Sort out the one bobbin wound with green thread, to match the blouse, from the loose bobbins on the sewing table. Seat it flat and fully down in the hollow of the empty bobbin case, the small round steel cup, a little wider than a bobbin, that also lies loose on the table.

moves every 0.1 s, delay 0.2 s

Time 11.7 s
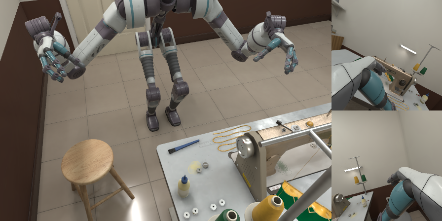C546 R408631431574557464483464408119t521486652i530630654m506630655e360706539 L614650465439546435434516573119t521513652i530370654m506370654e628718596

hold
Ri499500500m500498500
Ri497500500m500476498
Ri494500500m501446482
Ri493500499m502434454
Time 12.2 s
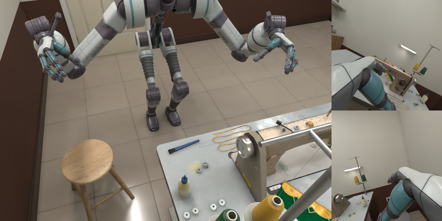C546 R408631431574557464483464408119t521486652i529630654m506628654e360706539 L614650465439546435434516573119t521513652i530370654m506370654e628718596

Rm502454449
Rm502481465
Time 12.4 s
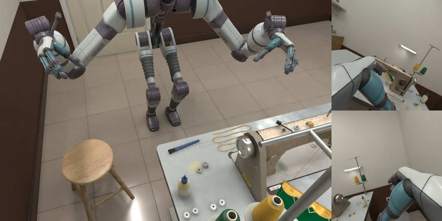C546 R408631431574557464483464408101t521486652i525629653m506587643e360706539 L614650465439546435434516573119t521513652i530370654m506370654e628718596

hold
Rm500498492
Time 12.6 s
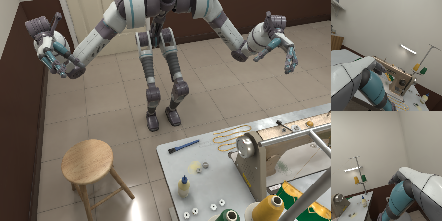C546 R408631431574557464483464408085t521486652i522626654m508557605e360706539 L614650465439546435434516573119t521513652i530370654m506370654e628718596

Ri499499500m500500494
R506503497499499501500t500503501i499496501m500500496
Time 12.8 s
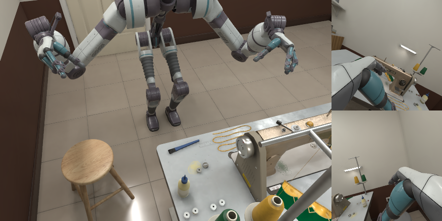C546 R408631431574557464483464408083t521486652i522626654m508554598e360706539 L614650465439546435434516573119t521513652i530370654m506370654e628718596

R515507492498498504500t500507501i500494500
R525512487498496506500t500510501i500493499
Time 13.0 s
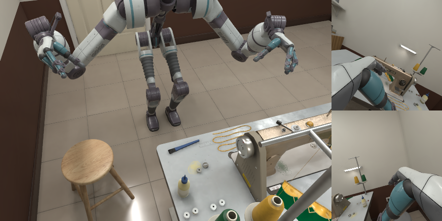C546 R408631431574557464483464408082t521486652i521623655m508554594e360706539 L614650465439546435434516573119t521513652i530370654m506370654e628718596

R532516483497494508500t500510500i500492499
R538519480495494509500t500510500i500492499
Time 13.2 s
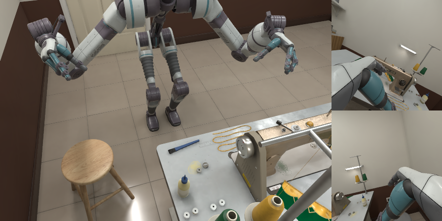C546 R411633429573558464485462409077t522490653i521620656m508554593e360706538 L614650465439546435434516573119t521513652i530370654m506370654e628718596

R542521478495493510500t500510500i500491500
R545522477495493510500t500511500i500490495
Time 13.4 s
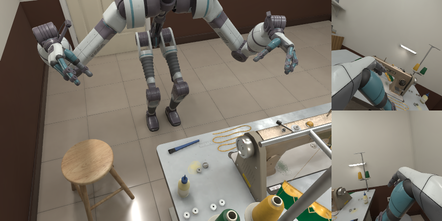C546 R420637425570563466493459409065t522498653i521613655m508554593e359704536 L614650465439546435434516573119t521513652i530370654m506370654e628718596

R545523477495493510500t500510499i501490490e503493479
R545522477494493510500t500510493i502491485e505493477
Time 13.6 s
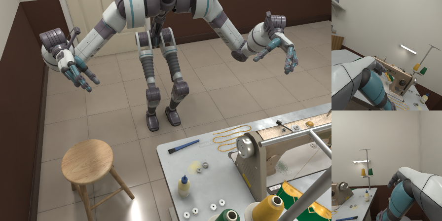C546 R429642420567567468501456410055t522505653i521606654m508554593e359702533 L614650465439546435434516573119t521513652i530370654m506370654e628717596

R545522477494493510500t502511485i503491486e506492475
R545522477494493510500t502510482i502491491e509492472
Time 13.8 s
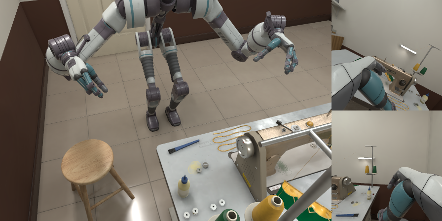C546 R436646416564570469508454412047t522510653i522600649m508554593e359700528 L614650465439546435434516573119t521513652i530370654m506370654e628717596

R545522477495493510500t502507487i501496496e513494470
R545522477495493511500t500505494i500497499e517497468
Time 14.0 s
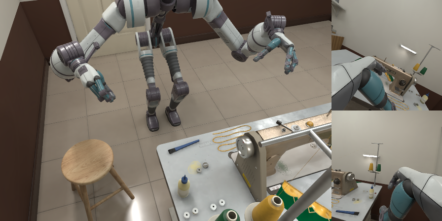C546 R448652410559575469518451415033t523520642i524592637m508554593e360698523 L614650465439546435434516573119t521513652i530370654m506370654e628717596

R545522477494493511500i500497500
R546523477494493510500t500502500
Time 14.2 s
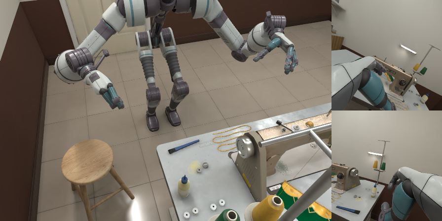C546 R455656406555578470525450417028t524524635i525589635m508554593e362696516 L614650465439546435434516573119t521513652i530370654m506370654e628717596

R546522477494493510500t500502500
R546522477495492510500t500504500i500499500
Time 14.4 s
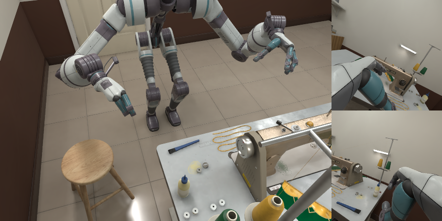C546 R467663399549582470536450421024t524526633i525587635m508554593e366696509 L614650465439546435434516573119t521513652i530370654m506370654e628718596

R545522477495492510500t500503499i500497499m500500499
R545522477494493510500t500501500i500499500m500500499
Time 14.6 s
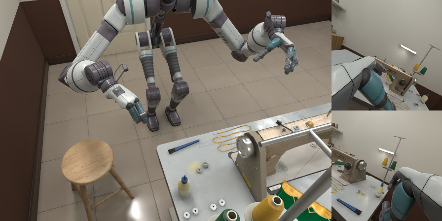C546 R476668394544584469544450425022t524527633i525586635m508554593e372696502 L614650465439546435434516573119t521513652i530370654m506370654e628717596

R546522478494493510500t500501500i500499500
R546522478494493511500i500501501m500500501
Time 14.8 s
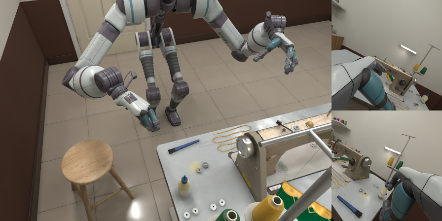C546 R486673389539587469552451430019t524530633i525585635m508554593e379696495 L614650465439546435434516573119t521513652i530370654m506370654e628717596

R546523477495493511500
R546522477495493510500
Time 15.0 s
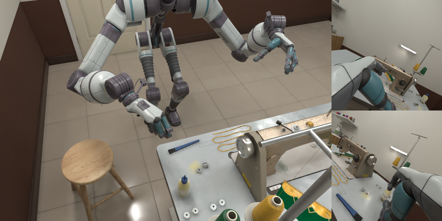C546 R495678384534588467560453435019t524530633i525585635m508554592e387697489 L614650465439546435434516573119t521513652i530370654m506370654e628717596

R545522478494493510500
R540520480495494509500
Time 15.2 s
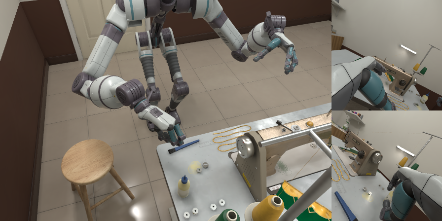C546 R505683379528590466567457440019t524531633i525585635m508554593e395696483 L614650465439546435434516573119t521513652i530370654m506370654e628717596

R535517483496495508500
R528512487496496506500
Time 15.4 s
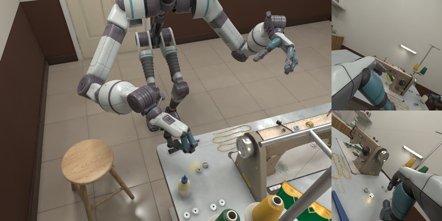C546 R512687375524590465572459444019t524531633i525585635m508554593e403695478 L614650465439546435434516573119t521513652i530370654m506370654e628717596

R520509490497497505500
R512505494498498503500
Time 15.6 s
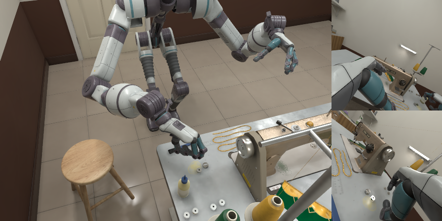C546 R519691371520591463576462448019t524531633i525585635m508554593e410694474 L614650465439546435434516573119t521513652i530370654m506370654e628717596

hold
R501500499
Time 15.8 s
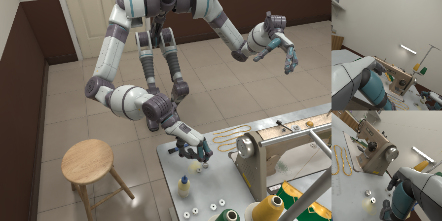C546 R524693369517591462580465451019t524531633i525585635m508554593e415694472 L614650465439546435434516573119t521513652i530370654m506370654e628718596

hold
hold
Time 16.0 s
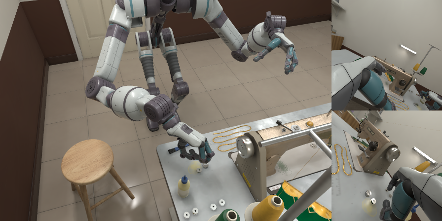C546 R525693368516591461580465451019t524531633i525585635m508554593e416693471 L614650465439546435434516573119t521513652i530370654m506370654e628718596

R501503500501500502500
R504507498504501505500 L500500500
R507512496506501508500
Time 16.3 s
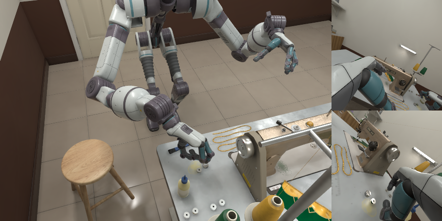C546 R525693368517591461580465451019t524531633i525585635m508554593e416693471 L614650465439546435434516573119t521513652i530370654m506370654e628718596

R509517496508502511500
R509516496508502511500
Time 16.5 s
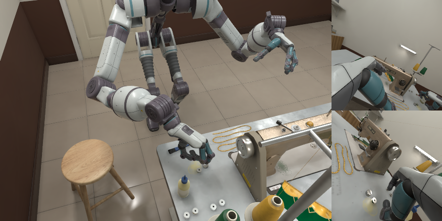C546 R525695368513592463581468450019t524531633i525585635m508554593e418692470 L614650465439546435434516573119t521513652i530370654m506370654e628718596

R508514496507502510500
R506511497505501509500
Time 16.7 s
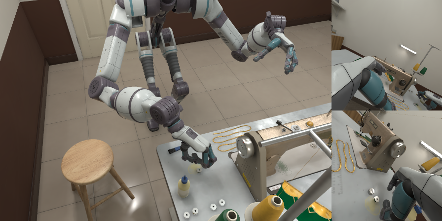C546 R527699367506595469582478447019t524531633i525585635m508554593e422690467 L614650465439546435434516573119t521513652i530370654m506370654e628718596

R505508498504501506500
R502504499503501503500
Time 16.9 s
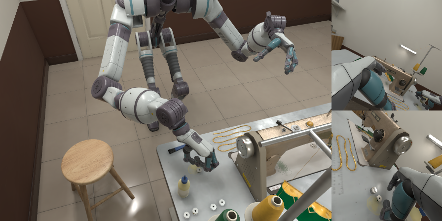C546 R528702366498597474583487445019t524531633i525585635m508554593e427687465 L614650465439546435434516573119t521513652i530370654m506370654e628718596

R501502500
R500500500500500501500
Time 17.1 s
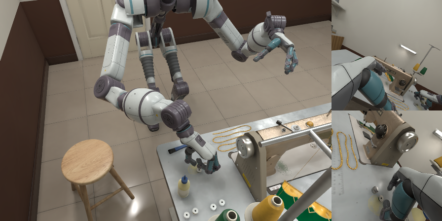C546 R529704366494597477583492445019t524531633i525585635m508554593e430686463 L614650465439546435434516573119t521513652i530370654m506370654e628718596

hold
hold
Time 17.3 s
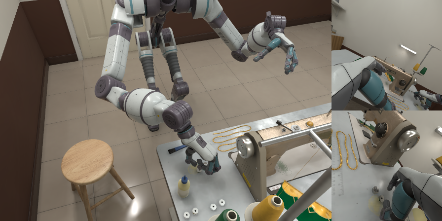C546 R529704366493597479583494444019t524531633i525585635m508554593e431685463 L614650465439546435434516573119t521513652i530370654m506370654e628718596

R500502501
R499503503
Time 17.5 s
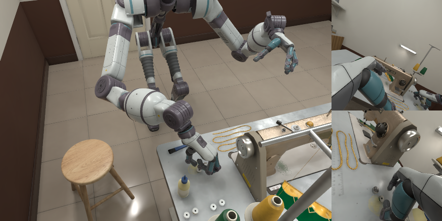C546 R529704366492597479583495444019t524531633i525585635m508554593e431685463 L614650465439546435434516573119t521513652i530370654m506370654e628718596

R499504503
R500504503
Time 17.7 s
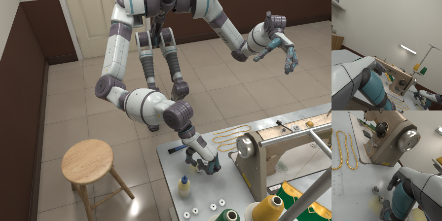C546 R529705366492597479583495444019t524531633i525585635m508554593e431685463 L614650465439546435434516573119t521513652i530370654m506370654e628718596

R500505503
R500505503
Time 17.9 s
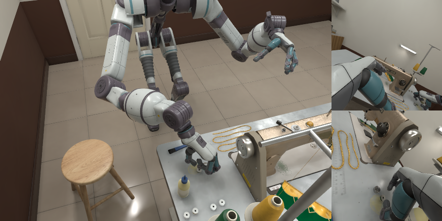C546 R529705367492597478583495444019t524531633i525585635m508554593e430686463 L614650465439546435434516573119t521513652i530370654m506370654e628718596

R500505503
R500505502
